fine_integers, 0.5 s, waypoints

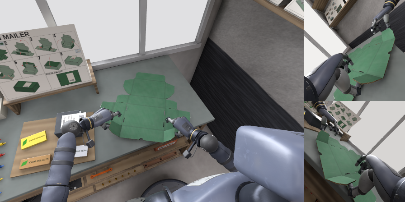R 414 -31 65, 42 19 -89, 80 37 46, 40, tips 15 9 115, 15 84 117, 6 43 74, -10 40 66, -21 39 60. L 519 248 65, 20 -42 -88, -38 80 -47, 40, tips 15 -9 116, 14 -84 117, 6 -44 75, -10 -40 66, -21 -39 60. Base. Camera 93 216 810, 55 -21 -81, -27 -96 7
41408,-3059,6492,15205,23794,5844,3957,1486,935,11535,1533,8434,11678,616,4350,7437,-985,4008,6619,-2148,3905,6015,51893,24762,6471,-6567,28775,-7126,4016,1455,-889,11577,1449,-8437,11677,632,-4373,7467,-988,-4027,6588,-2138,-3929,5990,0,0,0

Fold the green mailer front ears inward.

42441,-435,8545,15302,23716,5823,3914,1512,957,11536,1537,8430,11683,617,4352,7510,-990,4002,6621,-2116,3907,6054,50915,22102,8511,-6446,28822,-7139,3938,1478,-927,11578,1454,-8433,11682,633,-4374,7478,-1075,-4036,6627,-2034,-3927,5955,10,-1,0
